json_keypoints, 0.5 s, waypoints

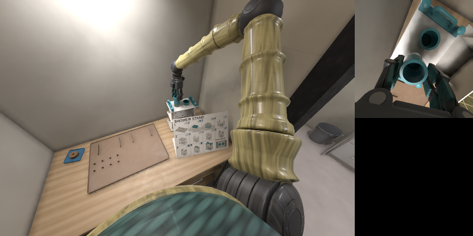R 769 -513 310, 0 0 -100, -100 3 0, 55. Base. Head -36 43. Camera 118 -49 827, 59 -42 -68, -58 -81 0
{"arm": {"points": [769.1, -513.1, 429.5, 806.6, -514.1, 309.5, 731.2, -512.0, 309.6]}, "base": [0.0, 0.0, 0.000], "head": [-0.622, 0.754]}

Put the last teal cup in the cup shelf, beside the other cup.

{"arm": {"points": [767.2, -513.2, 422.3, 800.8, -514.1, 302.2, 733.0, -512.3, 302.4]}, "head": [-0.620, 0.753]}
